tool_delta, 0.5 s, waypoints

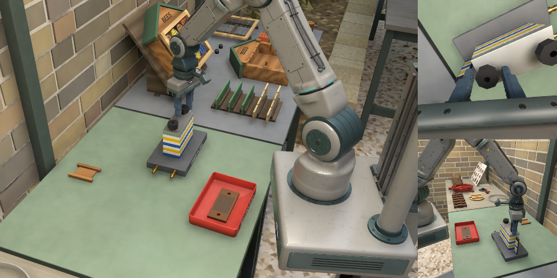R -44 797 1229, 0 100 0, -60 0 -80, 44. Base. Camera 944, 3 60 80, 100 -5 0

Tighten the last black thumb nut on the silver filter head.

R500500501500500362500 B500500500
